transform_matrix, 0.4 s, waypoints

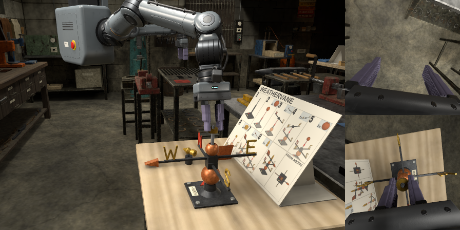R -66 -920 219, -15 -26 -95, -88 48 1, 26. L 662 -28 295, 3 -7 -100, -42 -91 5, 94. Base. Camera -629 -1384 480, 63 71 -30, 75 -66 1
right matrix: -0.459 -0.876 -0.148 -0.066 -0.837 0.483 -0.259 -0.920 0.298 0.005 -0.954 0.219; gripper: 0.026
left matrix: 0.907 -0.420 0.026 0.662 -0.417 -0.906 -0.069 -0.028 0.053 0.051 -0.997 0.295; gripper: 0.094
base: 0.000 0.000 0.000

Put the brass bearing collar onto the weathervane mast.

right matrix: -0.459 -0.876 -0.148 -0.066 -0.837 0.482 -0.259 -0.920 0.298 0.005 -0.954 0.194; gripper: 0.000
